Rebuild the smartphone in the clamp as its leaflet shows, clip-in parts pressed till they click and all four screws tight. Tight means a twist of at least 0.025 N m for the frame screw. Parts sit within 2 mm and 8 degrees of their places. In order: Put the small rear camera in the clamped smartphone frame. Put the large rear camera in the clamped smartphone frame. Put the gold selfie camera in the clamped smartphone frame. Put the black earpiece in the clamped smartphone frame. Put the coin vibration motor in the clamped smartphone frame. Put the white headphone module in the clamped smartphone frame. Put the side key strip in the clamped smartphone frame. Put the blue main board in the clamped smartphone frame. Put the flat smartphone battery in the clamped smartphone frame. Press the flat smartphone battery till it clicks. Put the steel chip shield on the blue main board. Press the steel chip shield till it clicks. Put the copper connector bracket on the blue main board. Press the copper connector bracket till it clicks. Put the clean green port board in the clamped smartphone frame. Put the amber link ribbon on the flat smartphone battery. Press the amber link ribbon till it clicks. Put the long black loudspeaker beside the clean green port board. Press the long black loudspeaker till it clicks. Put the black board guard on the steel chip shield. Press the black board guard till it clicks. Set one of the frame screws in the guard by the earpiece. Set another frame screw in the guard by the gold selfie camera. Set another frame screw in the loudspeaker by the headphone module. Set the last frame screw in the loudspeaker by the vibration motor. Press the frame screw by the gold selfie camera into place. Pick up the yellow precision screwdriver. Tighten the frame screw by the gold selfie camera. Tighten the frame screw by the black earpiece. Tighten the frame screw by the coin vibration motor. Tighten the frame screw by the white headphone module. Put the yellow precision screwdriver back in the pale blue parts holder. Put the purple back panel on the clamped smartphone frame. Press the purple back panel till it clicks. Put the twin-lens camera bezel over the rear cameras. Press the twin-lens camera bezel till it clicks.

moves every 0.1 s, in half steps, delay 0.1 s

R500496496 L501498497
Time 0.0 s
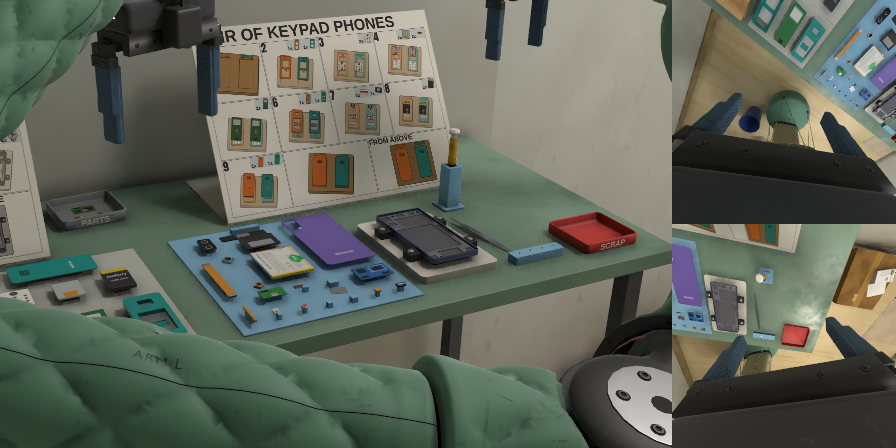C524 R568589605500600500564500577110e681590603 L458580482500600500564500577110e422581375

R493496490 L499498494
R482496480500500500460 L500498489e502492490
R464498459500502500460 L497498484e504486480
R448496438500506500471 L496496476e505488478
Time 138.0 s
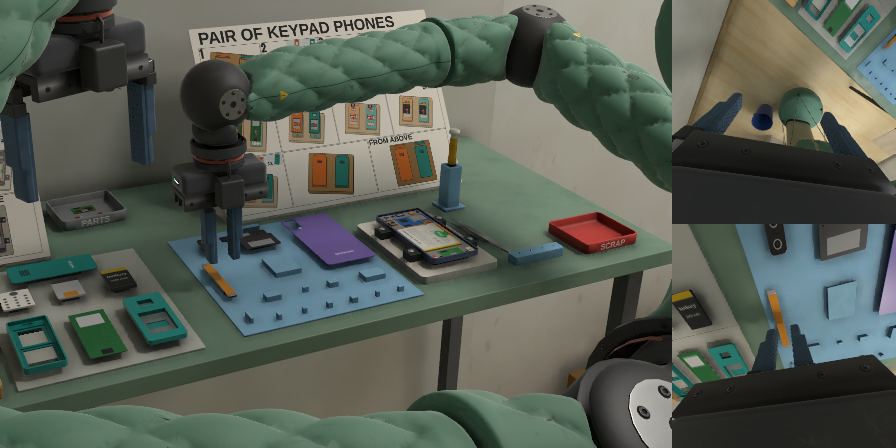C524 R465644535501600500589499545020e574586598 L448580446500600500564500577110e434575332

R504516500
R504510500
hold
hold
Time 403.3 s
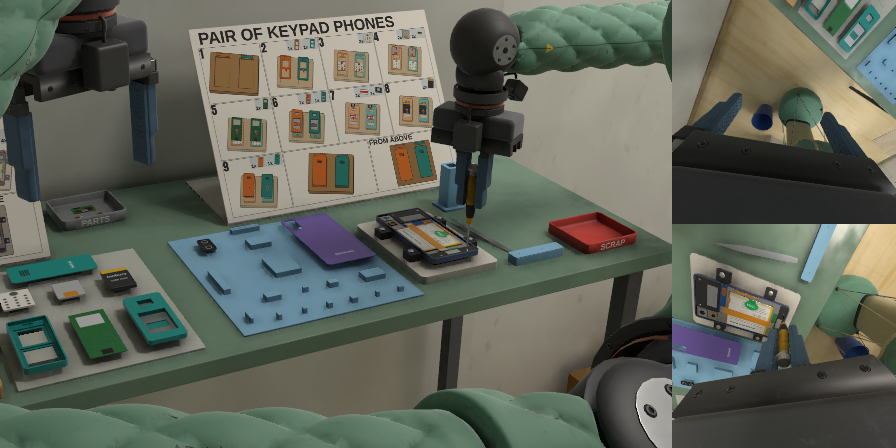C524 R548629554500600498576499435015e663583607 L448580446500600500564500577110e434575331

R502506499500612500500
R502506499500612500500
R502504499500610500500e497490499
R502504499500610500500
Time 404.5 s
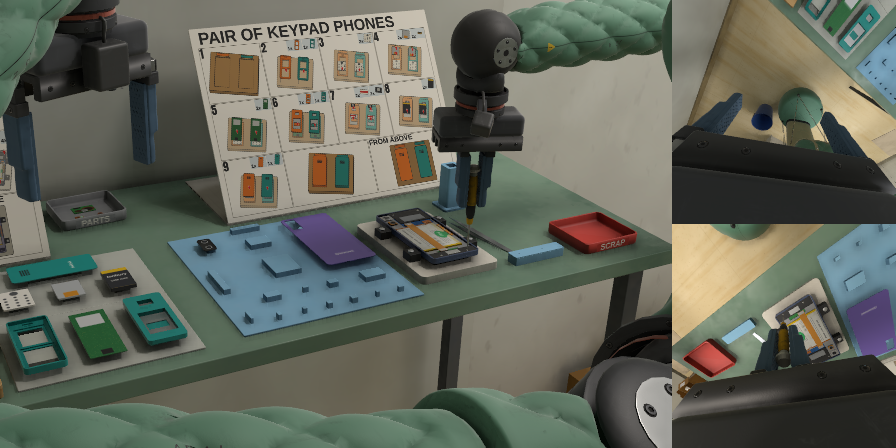C524 R548630554499600502402499519015e663574605 L448580446500600500564500577110e434575331

R502504499498610501500e493490499
R502504499498578501500
R502504499500534500500
hold
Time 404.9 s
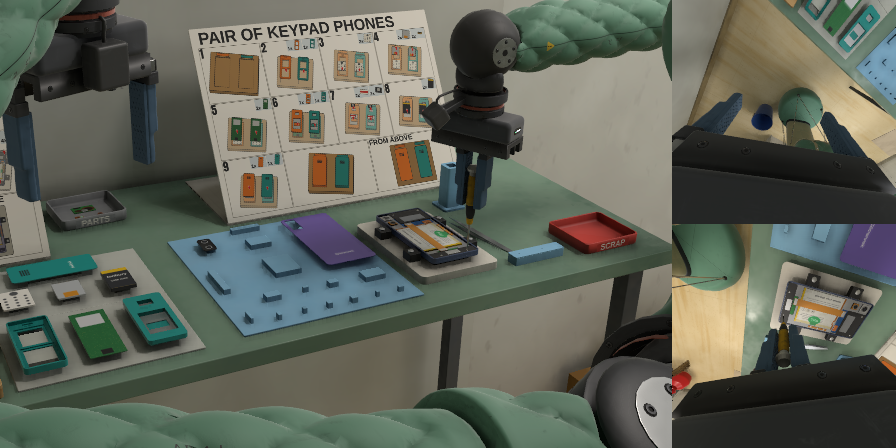C524 R548630554500600502420499560015e663572605 L448580446500600500564500577110e434575331

hold
R503498501
R503494501501494502500
R502494499501454502500e496502502
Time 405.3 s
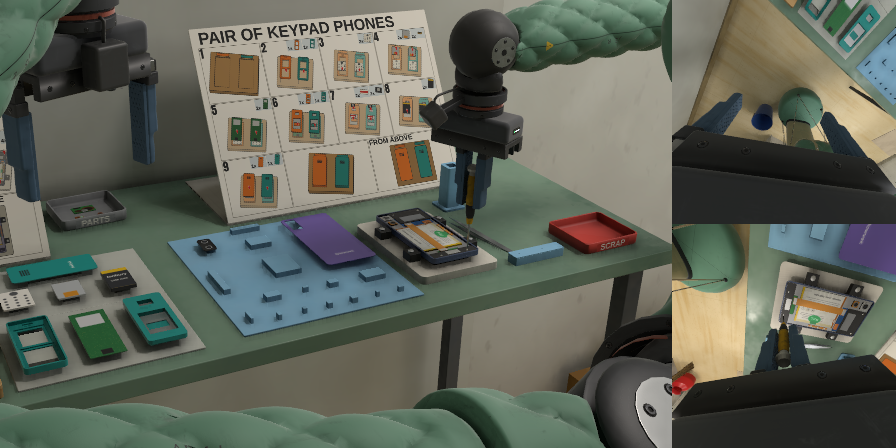C524 R548629554500600501419499559015e663572605 L448580446500600500564500577110e434575331

R502494499500412500500
R502496499500394500500e494514505
R502498499500392500500
R501498497500390500500e496514506
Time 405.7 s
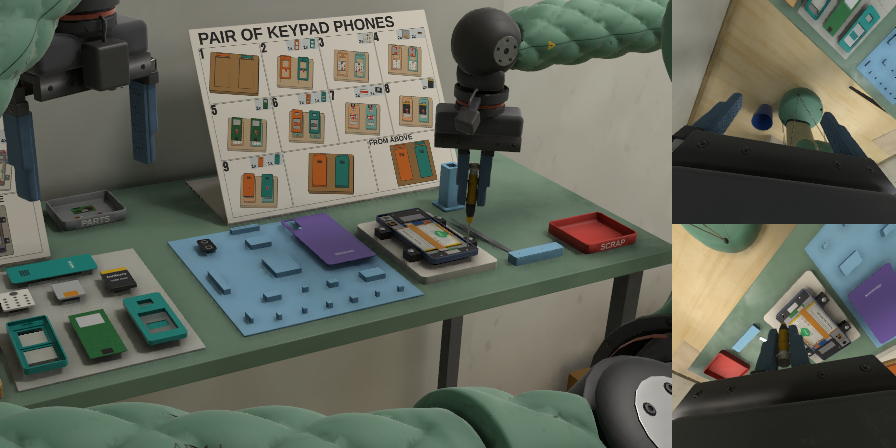C524 R548629554499600501401499488015e663575605 L448580446500600500564500577110e434575331

R501498497500392500500
R502496499500392500500e495512504
R502498499500390500500
R504498498500388500500
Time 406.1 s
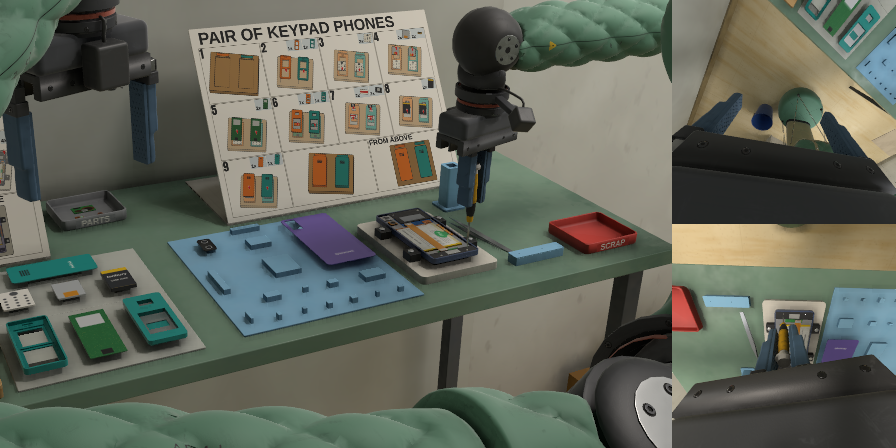C524 R548629554498600500451499413015e664578606 L448580446500600500564500577110e434575331

R504498498500390500500e493510503
R501500497500392500500
R501498497500392500500
R502498499498392501500e491514504
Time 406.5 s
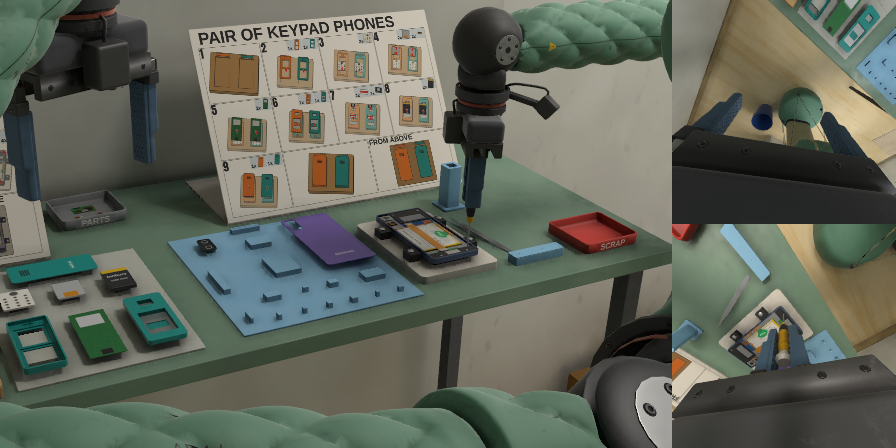C524 R548629554499600499522500402015e663581607 L449580446500600500564500577110e434575331

R502498499498390501500
R504498498500388500500e489512505
R504498498500390500500
R502496499500392500500e489510505
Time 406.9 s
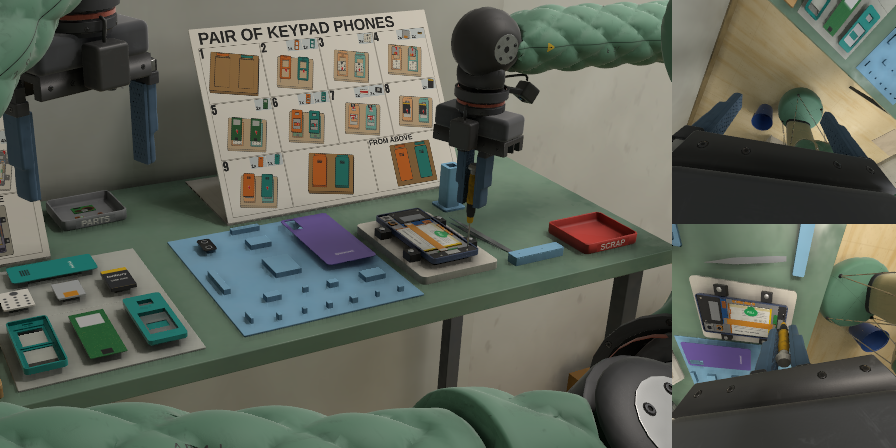C524 R549629554500600498591499459015e663583608 L448580446500600500564500577110e434575331

R502498499500388500500
R502498499500388500500e489508505
R502498499500390500500
R502496499500392500500e486508504
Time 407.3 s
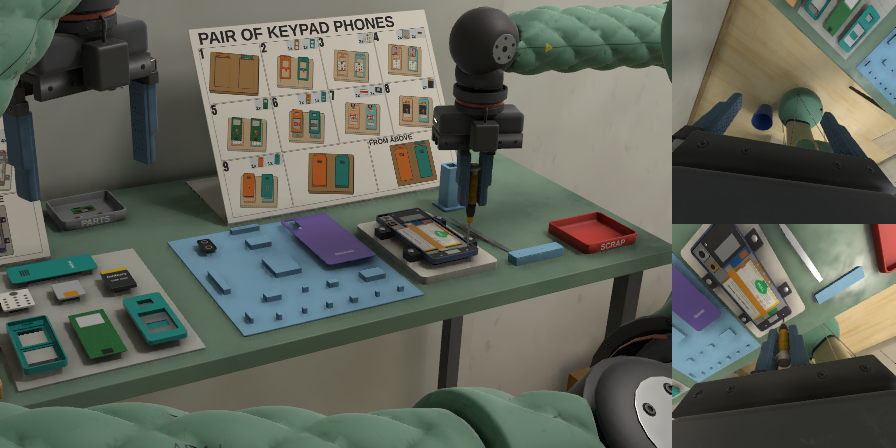C524 R549629554501600499591500542015e661585608 L449580446500600500564500577110e434575331

R502498499500390500500
R502498499500390500500e489510505
R502498499500390500500
R502498499500390500500e488508503
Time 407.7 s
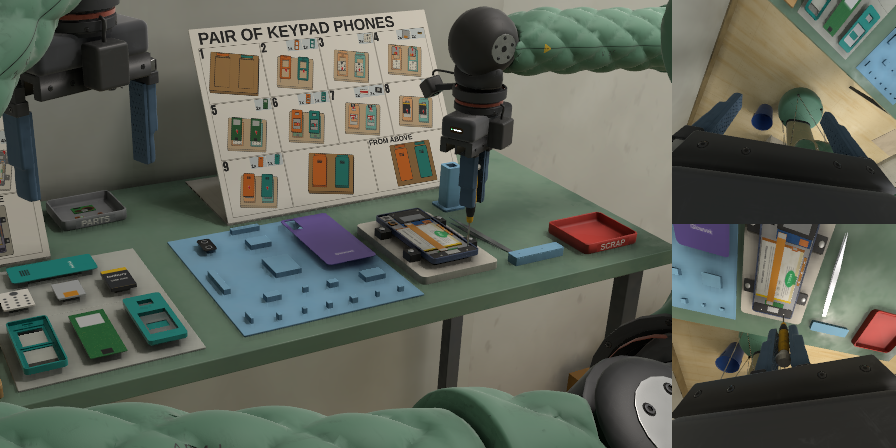C524 R549629554502600500540500592015e660587609 L448580446500600500564500577110e434575331

R502498499500390500500
R502496499501392502500
R502498499501424502500e492508501
R502498499502470499500
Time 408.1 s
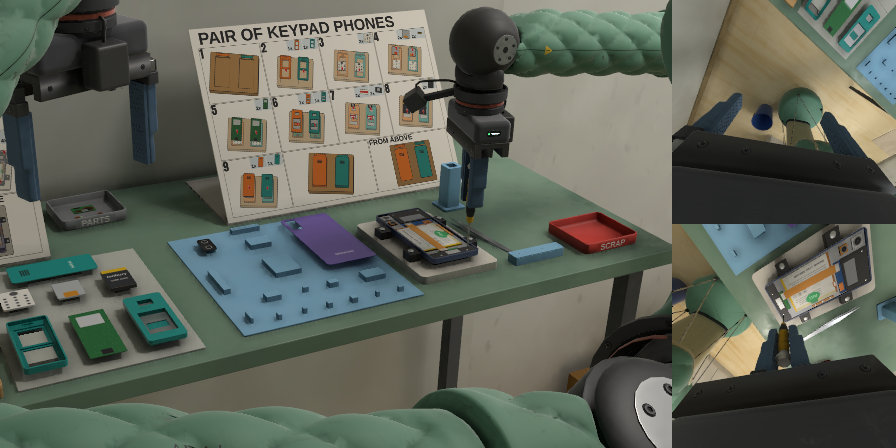C524 R549629554501600501468499595015e660589609 L448580446500600500564500577110e434575331

hold
R502498499500498500500
hold
hold
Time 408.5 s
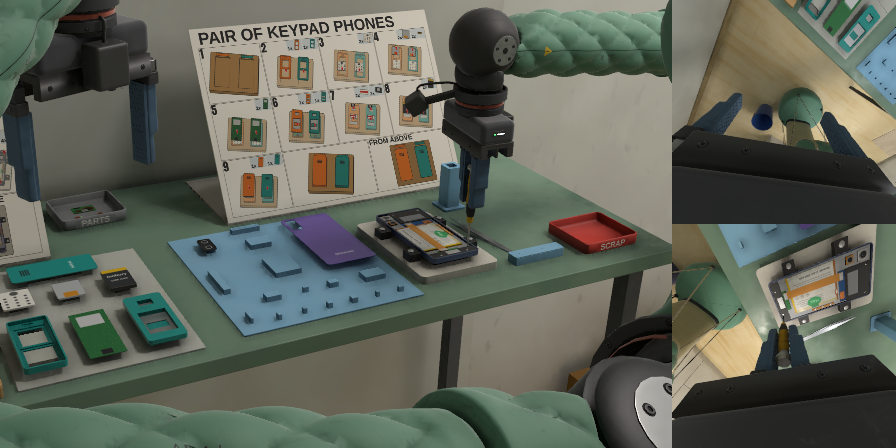C524 R549629554501600501464499593015e660589609 L448580446500600500564500577110e434575331

hold
R501498497
R501500497
R502502499
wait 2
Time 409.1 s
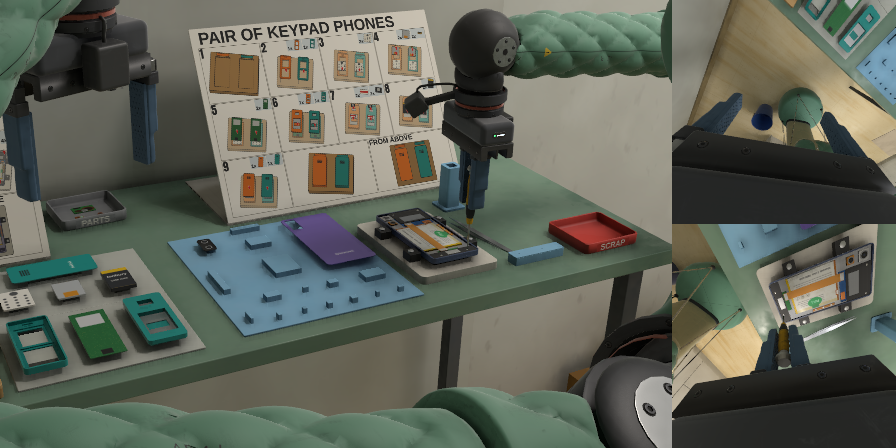C524 R549629554501600501464499593015e660589609 L448580446500600500564500577110e434575331

R502502499
R502504499500508500500
R502506499500542500500
R502506499500580500500e496494500
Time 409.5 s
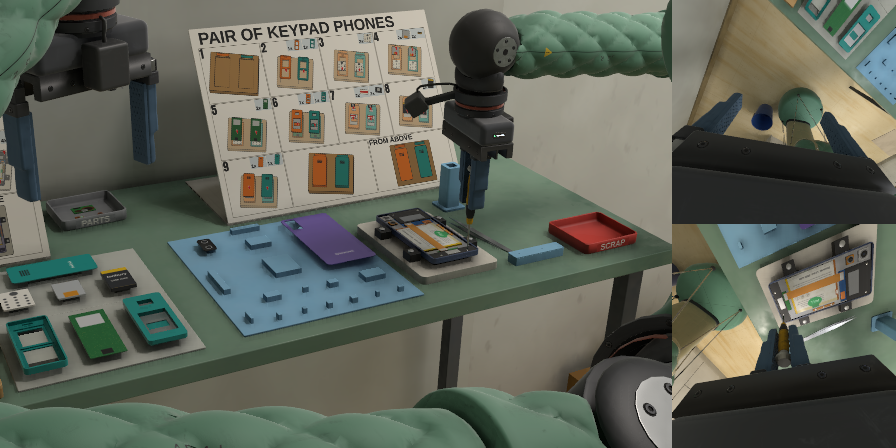C524 R549629554501600501471499596015e660589609 L449580446500600500564500577110e434575331

R502506499500596500500
R502506499500600500500
R502506499500602500500e501498502
R504506498498600501500
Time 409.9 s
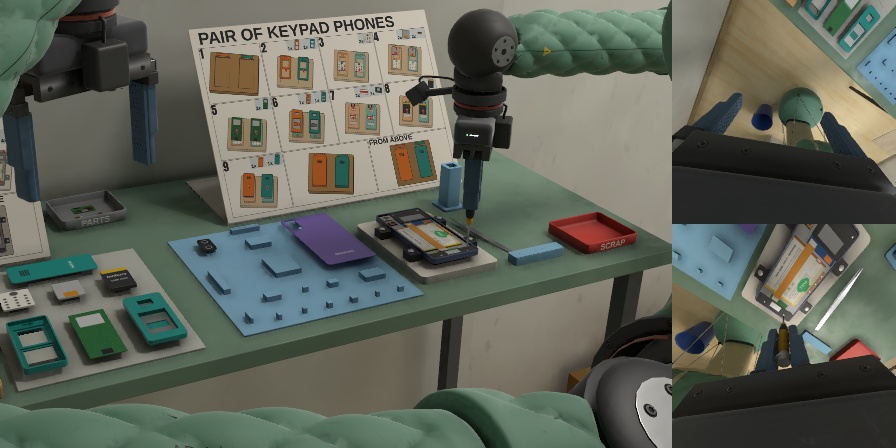C524 R548629554502600500549499587015e660587609 L448580446500600500564500577110e434575331

R504506498500600500500e502492499
R502506499500600500500
R502506499500602500500
R502506499500600500500e502492499
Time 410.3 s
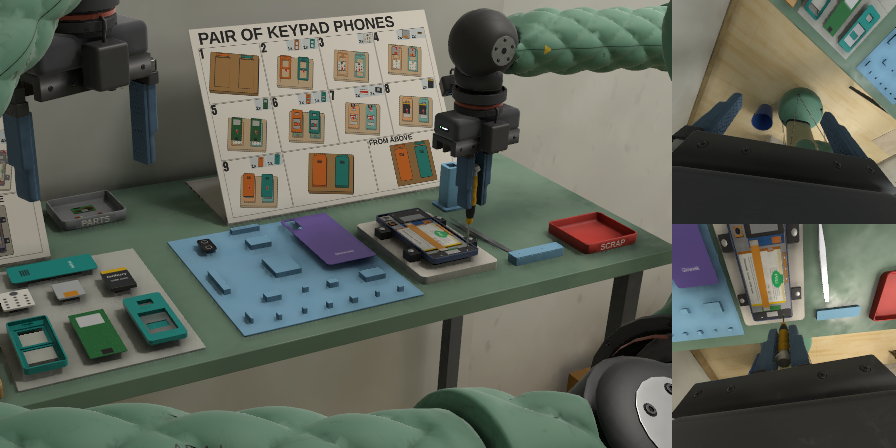C524 R548629554501600499596499530015e661586608 L448580446500600500564500577110e434575331

R502506499500600500500
R502506499500594500500
R504506500500558500500
hold
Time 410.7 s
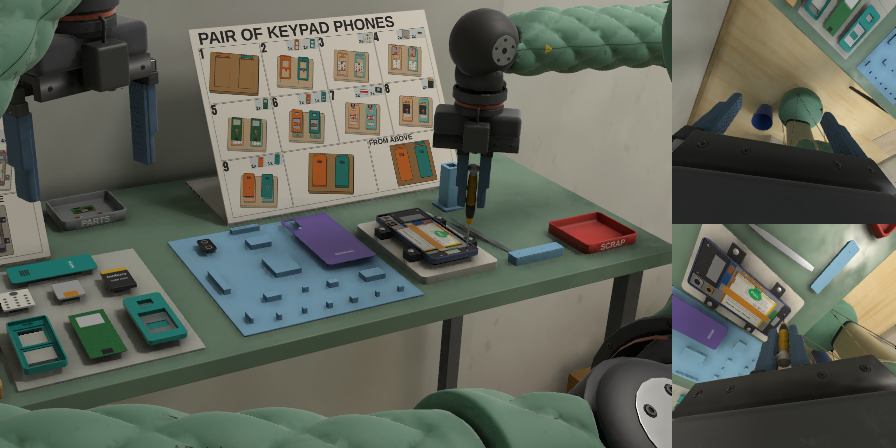C524 R548629554500600498596499471015e662584608 L448580446500600500564500577110e434575331

R504506498500504500500
R502504499
hold
hold
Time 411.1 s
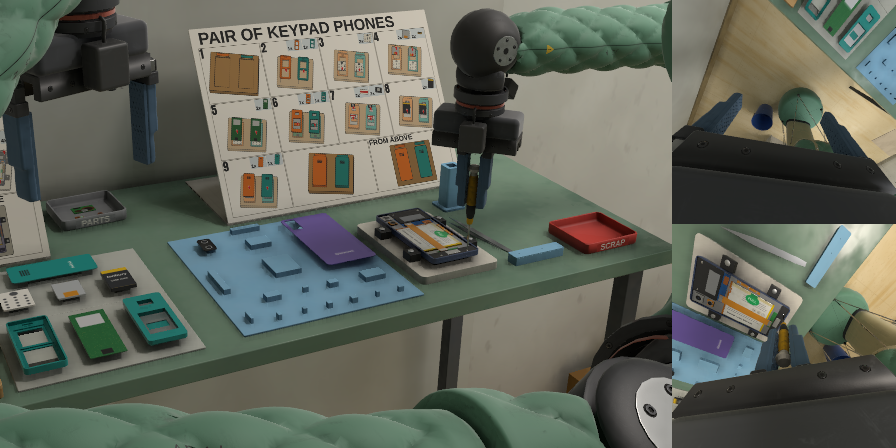C524 R548630554500600498594499467015e662584608 L448580446500600500564500577110e434575331

R502504499500546500500e498496501
R502504499501594502500
R502504499501610502500e499492498
R502504499500612500500
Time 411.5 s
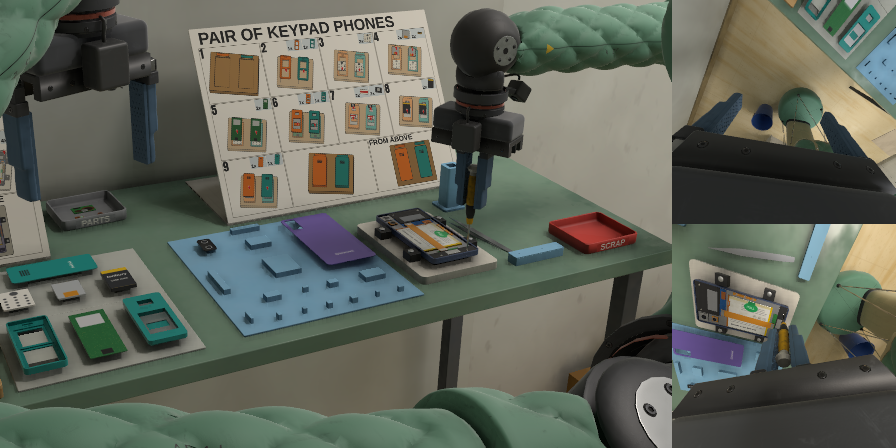C524 R548630554499600499564500423015e663583607 L448580446500600500564500577110e434575331

R502504499500612500500e497490499
R502504499500610500500
R503504501500608500500e497490499
R503504501500610500500
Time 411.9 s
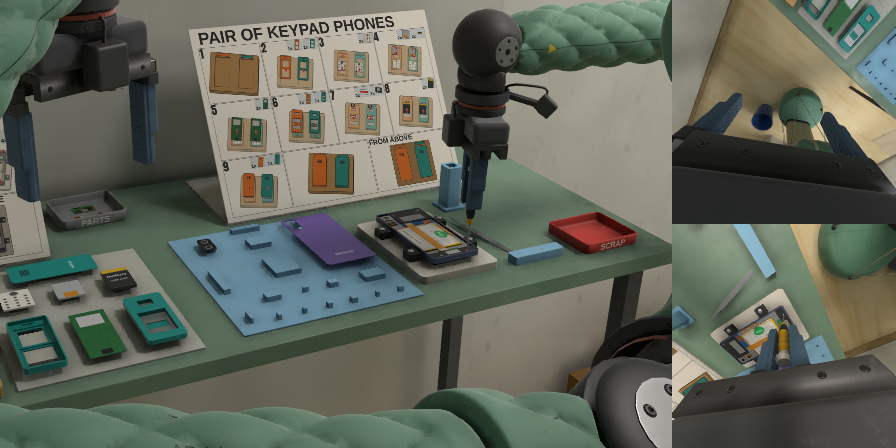C524 R548630554498600500485499401015e663580607 L448580446500600500564500577110e434575331

R502504499501610502500e493490499
R502504499500610500500
R502504499500610500500e490484498
R502504499500610500500
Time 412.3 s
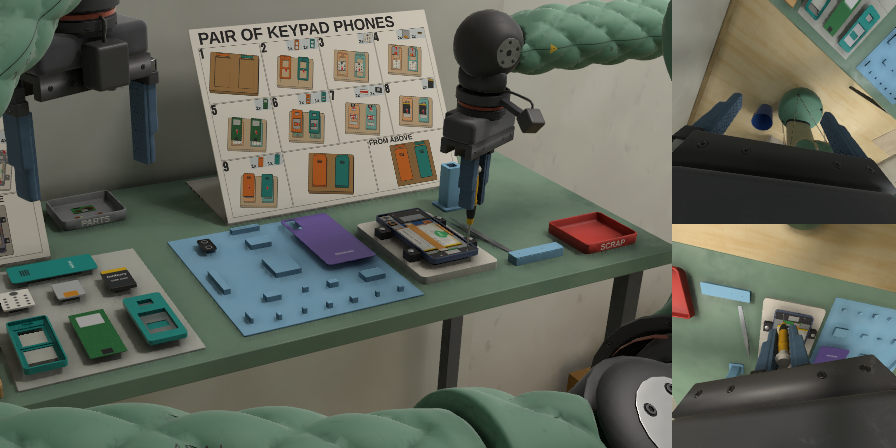C524 R548630554499600501416499445015e663577606 L448580446500600500564500577110e434575331

R503504501500610500500
R503504501500612500500e490486498
R503504501500590500500
R502504499500550500500
